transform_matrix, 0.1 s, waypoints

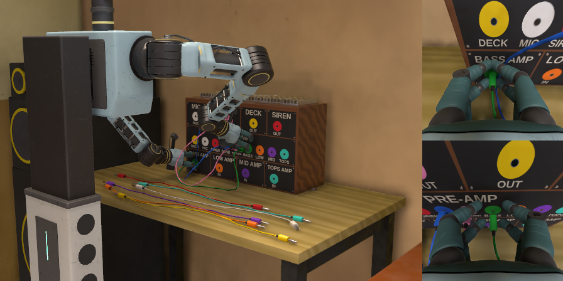R 583 -86 157, 87 0 -50, 0 -100 0, 32, tips 18 -25 131, 19 24 131, -19 20 131, -19 -20 131. L 586 176 61, 97 0 -23, 0 -100 0, 0, tips 19 2 131, 19 -6 132, -19 -11 130, -19 11 130. Base. Camera -915 -1268 511, 73 66 -18, 67 -75 0
right matrix: 0.497 0.000 0.868 0.583 -0.001 -1.000 0.001 -0.086 0.868 -0.001 -0.497 0.157; gripper: 0.032; thumb: 0.018 -0.025 0.131; index: 0.019 0.024 0.131; middle: -0.019 0.020 0.131; ring: -0.019 -0.020 0.131
left matrix: 0.234 0.000 0.972 0.586 0.000 -1.000 0.000 0.176 0.972 0.000 -0.234 0.061; gripper: 0.000; thumb: 0.019 0.002 0.131; index: 0.019 -0.006 0.132; middle: -0.019 -0.011 0.130; ring: -0.019 0.011 0.130
base: 0.000 0.000 0.000

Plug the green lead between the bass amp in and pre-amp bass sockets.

right matrix: 0.508 0.000 0.861 0.582 -0.002 -1.000 0.001 -0.087 0.861 -0.002 -0.508 0.157; gripper: 0.000; thumb: 0.018 -0.002 0.121; index: 0.019 -0.009 0.115; middle: -0.019 -0.012 0.115; ring: -0.019 0.011 0.115
left matrix: 0.213 0.000 0.977 0.595 0.000 -1.000 0.000 0.177 0.977 0.000 -0.213 0.062; thumb: 0.019 -0.027 0.108; index: 0.019 0.038 0.093; middle: -0.019 0.028 0.099; ring: -0.019 -0.028 0.099
base: -0.001 0.000 0.000
